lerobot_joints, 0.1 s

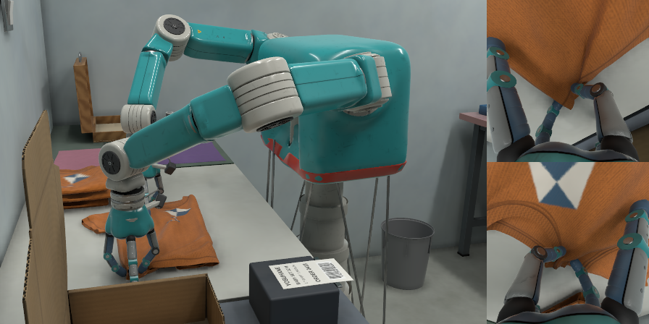R joints 106 19 -116 81 115 -51 69, 459 -25 13, -1 1 -100, 100 1 -1, 14, tips 0 -13 123, 96 0 109, 0 14 122, -96 0 109. L joints 84 59 -99 90 -84 63 -135, 503 303 13, 0 0 -100, -100 0 0, 19, tips 0 15 123, 96 0 108, 0 -17 123, -95 0 110. Torso joints 386. Base. Camera 522 1218 484, -23 -93 -28, -97 24 0
{"right_j1.pos": 105.9, "right_j2.pos": 18.7, "right_j3.pos": -115.9, "right_j4.pos": 81.0, "right_j5.pos": 115.4, "right_j6.pos": -51.3, "right_j7.pos": 69.3, "right_grip.pos": 11, "right_thumb_x.pos": 0.0, "right_thumb_y.pos": -13.1, "right_thumb_z.pos": 122.7, "right_index_x.pos": 95.9, "right_index_y.pos": 0.0, "right_index_z.pos": 108.8, "right_middle_x.pos": 0.0, "right_middle_y.pos": 14.2, "right_middle_z.pos": 122.3, "right_ring_x.pos": -95.8, "right_ring_y.pos": 0.0, "right_ring_z.pos": 108.9, "left_j1.pos": 84.1, "left_j2.pos": 59.4, "left_j3.pos": -98.5, "left_j4.pos": 89.8, "left_j5.pos": -84.2, "left_j6.pos": 63.2, "left_j7.pos": -134.7, "left_grip.pos": 15, "left_thumb_x.pos": 0.0, "left_thumb_y.pos": 15.4, "left_thumb_z.pos": 122.8, "left_index_x.pos": 96.4, "left_index_y.pos": 0.0, "left_index_z.pos": 108.3, "left_middle_x.pos": 0.0, "left_middle_y.pos": -17.1, "left_middle_z.pos": 123.2, "left_ring_x.pos": -94.9, "left_ring_y.pos": 0.0, "left_ring_z.pos": 109.8, "t1.pos": 385.8, "forward.pos": 0.0, "left.pos": 0.0, "turn_left.pos": 0.0}

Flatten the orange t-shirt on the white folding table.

{"right_j1.pos": 105.6, "right_j2.pos": 18.5, "right_j3.pos": -116.1, "right_j4.pos": 80.7, "right_j5.pos": 115.3, "right_j6.pos": -51.2, "right_j7.pos": 69.2, "right_grip.pos": 6, "right_thumb_x.pos": 0.0, "right_thumb_y.pos": -9.2, "right_thumb_z.pos": 123.7, "right_index_x.pos": 95.5, "right_index_y.pos": 0.0, "right_index_z.pos": 109.2, "right_middle_x.pos": 0.0, "right_middle_y.pos": 11.2, "right_middle_z.pos": 122.9, "right_ring_x.pos": -96.0, "right_ring_y.pos": 0.0, "right_ring_z.pos": 108.7, "left_j1.pos": 84.0, "left_j2.pos": 59.3, "left_j3.pos": -98.6, "left_j4.pos": 89.7, "left_j5.pos": -84.3, "left_j6.pos": 63.1, "left_j7.pos": -134.7, "left_grip.pos": 9, "left_thumb_x.pos": 0.0, "left_thumb_y.pos": 11.4, "left_thumb_z.pos": 122.8, "left_index_x.pos": 96.1, "left_index_y.pos": 0.0, "left_index_z.pos": 108.6, "left_middle_x.pos": 0.0, "left_middle_y.pos": -12.1, "left_middle_z.pos": 123.2, "left_ring_x.pos": -96.1, "left_ring_y.pos": 0.0, "left_ring_z.pos": 108.9, "t1.pos": 385.5, "forward.pos": 0.0, "left.pos": 0.0, "turn_left.pos": 0.0}
